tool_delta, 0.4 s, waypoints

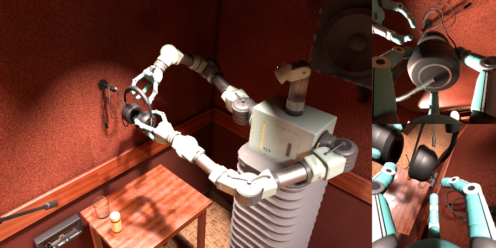R -214 687 1281, -58 58 -58, -73 -5 68, 66, tips 0 -78 146, 20 12 146, -20 11 146. L -171 742 1149, -74 -5 68, -4 100 4, 81, tips 0 49 146, 42 -23 146, -42 -23 146. Camera 1333, 0 55 84, 100 0 0

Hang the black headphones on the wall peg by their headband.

R501494567500501500499t500501500i500500500m500500500 L499500500500500500485t499477496i472514492m529516491
